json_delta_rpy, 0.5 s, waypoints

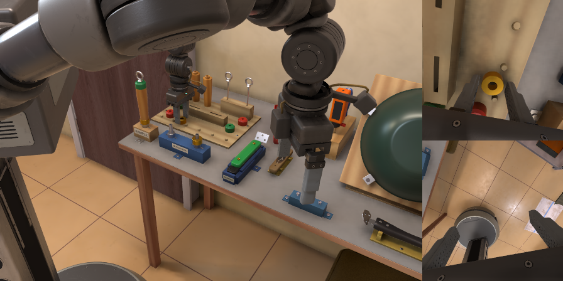R 543 -326 369, 0 0 -100, 0 -100 0, 110. L 407 449 21, 0 0 -100, -66 -75 0, 41. Base. Camera 337 -793 771, 12 81 -57, 99 -15 0

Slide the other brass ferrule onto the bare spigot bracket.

{"right": {"position": {"x": 0.1, "y": 0.0, "z": -0.2}}, "left": {"position": {"x": -0.3, "y": 0.1, "z": -6.2}, "rotation": {"roll": 0.0, "pitch": -0.1, "yaw": 0.0}, "grip": 0.23}, "base": {"forward": -0.3, "left": 0.0, "turn_left": 0.0}}
